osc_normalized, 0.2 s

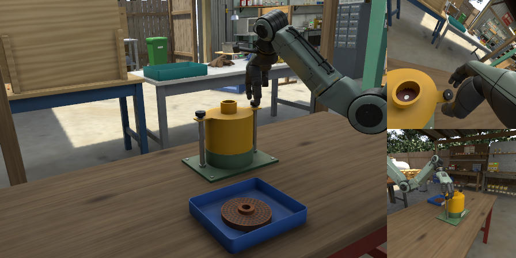R 714 -80 209, 0 0 -100, 62 -79 0, 58, tips 19 18 148, 31 96 149, 8 95 150, -13 49 77. Camera 217 865 459, 60 -74 -32, -78 -62 -4

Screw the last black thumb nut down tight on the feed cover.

[-0.014, -0.027, 0.087, 0.000, 0.000, 0.000, -0.17, 0.001, -0.009, 0.000, 0.000, 0.000, 0.000, 0.000, 0.000, 0.000, 0.000, 0.001, 0.013]
